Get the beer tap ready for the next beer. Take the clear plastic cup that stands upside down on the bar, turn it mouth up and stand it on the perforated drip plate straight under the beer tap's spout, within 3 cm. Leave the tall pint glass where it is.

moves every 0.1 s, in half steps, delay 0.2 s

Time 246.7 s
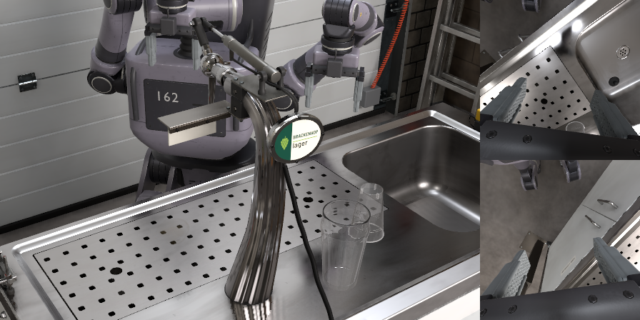C530 R465659637499600500598501480094e428634692 L552671611500600500598500480094e576645672

hold
L504500489497500500500
L510502472494502502500
L521506445487506503500
L531510420481508506500
L536514402477508507500
L538518392473508508500
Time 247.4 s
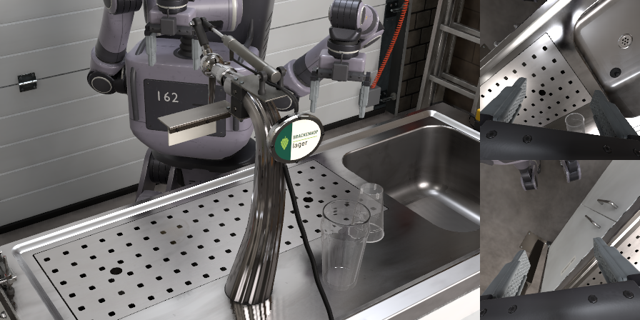C530 R465659637499600500598501480094e428634692 L555671602498600493597501477094e576646670

L540524388470510508500
L540528388470510508500
L537532393471510507500
L532532403471510507500
L525528422476508505500
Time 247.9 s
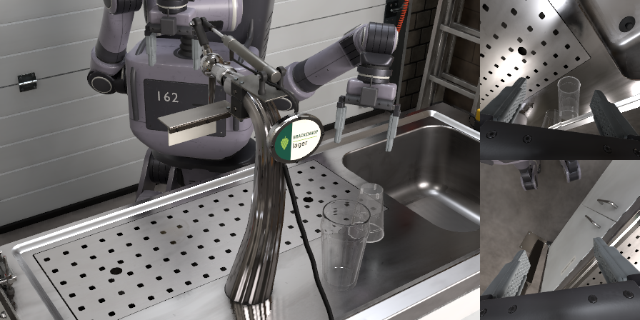C530 R465659637499600500598501480094e428634692 L565677574488595470595502469094e574652658

L518522444483506505500
L509512468489502502500
hold
hold
L500500500500500500500
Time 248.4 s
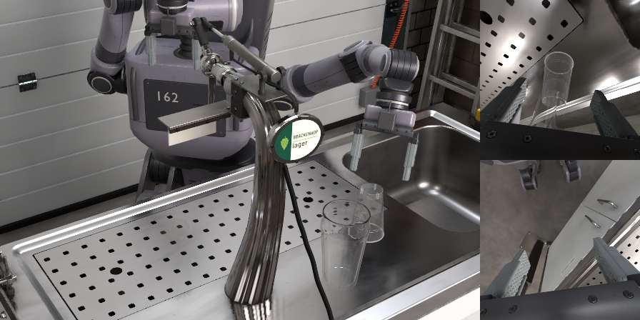C530 R465659637499600500598501480094e428634692 L570683558483588456593500463094e573659649

hold
hold
L495506497498500501500
L489516494494500502500
L488530484486500505500
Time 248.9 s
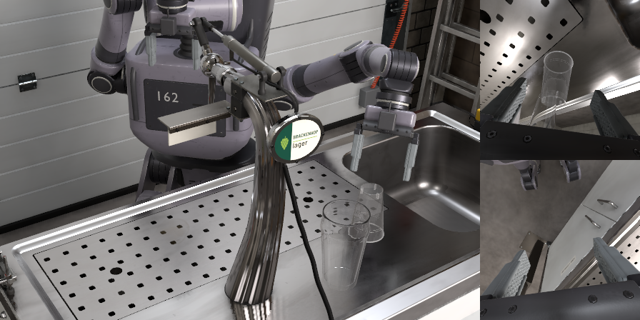C530 R465659637499600500598501480094e428634692 L570683558483588456593500463094e573660649

L488540474472500511500
L487544467465500515500
L487540467461502516500
L485532468464502513500
L488524471471500512461
